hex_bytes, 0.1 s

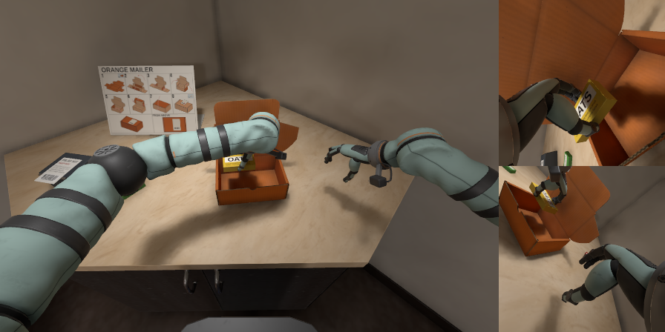R 250 391 387, -10 98 18, -49 -20 85, 60, tips 13 3 105, 18 76 106, 3 76 105. L -32 418 449, -34 94 -4, 12 0 -99, 50, tips 13 -9 104, 18 -71 105, 3 -71 105. Base. Head 0 41. Camera 542, 0 70 72, 100 0 0

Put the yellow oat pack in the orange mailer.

8008008008008008004368008008008008008008008008008497FC8BE80080080091D800800800800800800800800800800800800800800
